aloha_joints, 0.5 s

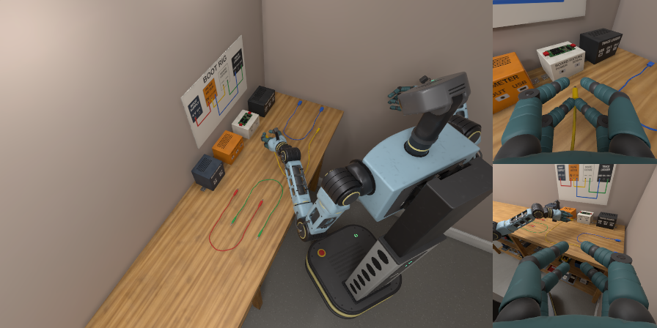R joints -13 29 44 135 -72 89 -131, 361 -249 1082, 45 84 -31, 88 -47 0, 16, tips 19 -16 131, 19 16 131, -19 16 131, -19 -16 131. L joints -4 15 -7 119 -3 -46 109, 571 235 914, 93 0 -37, 0 -100 0, 14, tips 19 15 131, 19 -15 131, -19 -6 132, -19 6 132. Torso joints 686. Base. Camera -252 635 1945, 56 -18 -80, -41 -91 -8
[-0.065, 0.260, -0.131, 2.072, -0.055, -0.809, 1.895, 0.13, 0.019, 0.015, 0.131, 0.019, -0.015, 0.131, -0.019, -0.006, 0.132, -0.019, 0.006, 0.132, -0.226, 0.509, 0.760, 2.353, -1.253, 1.552, -2.279, 0.14, 0.019, -0.016, 0.131, 0.019, 0.016, 0.131, -0.019, 0.016, 0.131, -0.019, -0.016, 0.131, 0.686, 0.000, 0.000, 0.000]

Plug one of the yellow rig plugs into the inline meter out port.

[-0.216, -0.037, 0.013, 2.099, -0.601, -0.747, 2.137, 0.13, 0.019, 0.015, 0.131, 0.019, -0.014, 0.131, -0.019, 0.015, 0.120, -0.019, -0.015, 0.121, -0.227, 0.508, 0.757, 2.352, -1.256, 1.551, -2.282, 0.15, 0.019, -0.016, 0.131, 0.019, 0.016, 0.131, -0.019, 0.016, 0.131, -0.019, -0.016, 0.131, 0.687, 0.000, 0.000, 0.000]
